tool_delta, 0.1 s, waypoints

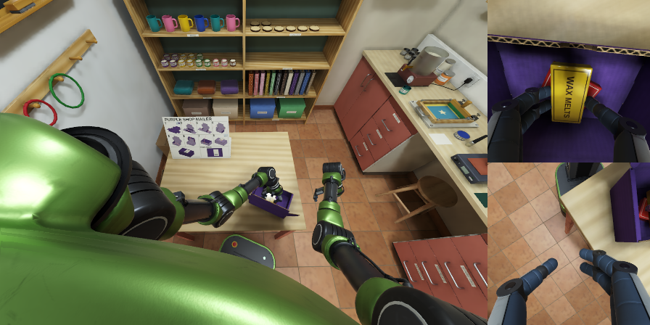R 434 899 276, -20 96 -19, -88 -8 47, 32, tips 0 -25 145, 12 24 147, -12 24 147. L 163 977 308, -8 98 -15, 90 0 -44, 45, tips 0 31 145, 12 -32 146, -12 -32 147. Base. Camera 1812, 0 86 50, 100 0 0

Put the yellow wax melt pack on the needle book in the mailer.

R500500500502499500499t500501500i500500500m500500500 L500500500499499498503t500501500i500498500m500498500 B500500500
